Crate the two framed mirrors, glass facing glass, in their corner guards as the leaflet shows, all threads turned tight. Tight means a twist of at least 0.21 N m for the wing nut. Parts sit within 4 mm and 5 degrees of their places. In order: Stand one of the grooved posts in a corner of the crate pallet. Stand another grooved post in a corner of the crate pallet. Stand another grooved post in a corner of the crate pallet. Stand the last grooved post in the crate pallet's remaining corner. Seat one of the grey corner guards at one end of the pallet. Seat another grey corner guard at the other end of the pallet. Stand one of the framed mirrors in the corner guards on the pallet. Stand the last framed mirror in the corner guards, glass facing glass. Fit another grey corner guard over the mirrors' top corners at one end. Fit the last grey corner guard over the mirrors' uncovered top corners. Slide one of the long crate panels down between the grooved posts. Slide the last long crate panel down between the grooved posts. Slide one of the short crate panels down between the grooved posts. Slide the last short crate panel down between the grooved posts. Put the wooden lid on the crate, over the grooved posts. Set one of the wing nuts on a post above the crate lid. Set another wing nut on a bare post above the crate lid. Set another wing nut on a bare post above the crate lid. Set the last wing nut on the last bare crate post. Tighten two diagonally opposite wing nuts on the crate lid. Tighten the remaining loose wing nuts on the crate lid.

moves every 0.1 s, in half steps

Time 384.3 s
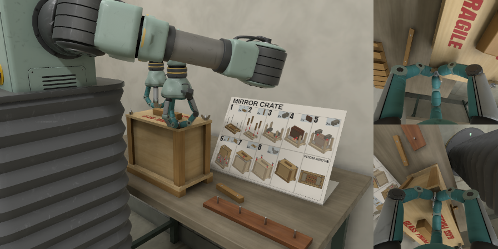C516 R494561466499600500403499523008t500485632i508505632m492508631e541512414 L473561532500600500490500401009t500514632i509493632m489495631e410478553

R501498503500636500500 L499496497500636500500
R502498501498636499500t500508494i492492492m503494497 L499496497500638500500
R504498501498636499500 L499496497500638500500
R504498501500636500500 L499496497500638500500
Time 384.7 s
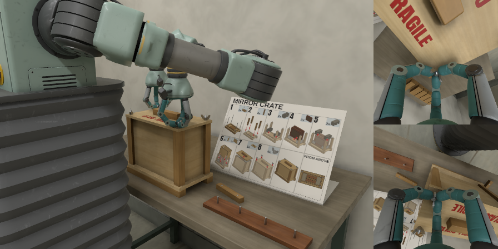C516 R494561466499600500451500587008t500485632i509505632m492508631e538520415 L473561532500600500419500441009t500514632i509493632m489495631e411475552

R504498500501630498500 L499496497500628500500
R503498499501590498500 L497496497500590500500m502502499
R501498498500546500500m502494498 L496496499500546500500
hold
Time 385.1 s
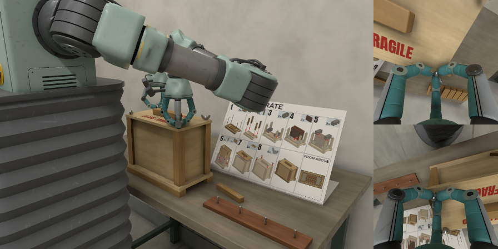C516 R495561466500600500499500600008t500485632i509505632m492508631e537525415 L473561532500600500401500488009t500514632i509493632m489495632e411473551

hold
hold
R500498496500494500500t500506496i493494494m501496499 L498496499500494500500t500494495i494506495m501502499
R500498496500490500500t500502499i498498498m500498500 L499496497500490500500t500498499i498503499m500501500
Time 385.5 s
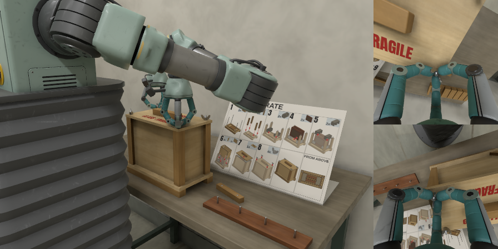C516 R495561466499600500499499600008t500485632i508505632m492508631e536525415 L473561532500600500401500487009t500514632i509493632m489495632e411473551

R500498496498486499500t500499500i501500500m499500500 L499496497500486500500t500501500i501500500m499500500
R500498496499482497500t500498500i502501500m498501500 L499496497500482500500t500502500i502499500m498499500
R500498496500474500500t500496500i503501500m497501500 L498498499500474500500t500503500i503499500m497498500
R500498496500462500500t500495500i504502500m496502500 L498498499500464500500t500504500i504498500m496498500
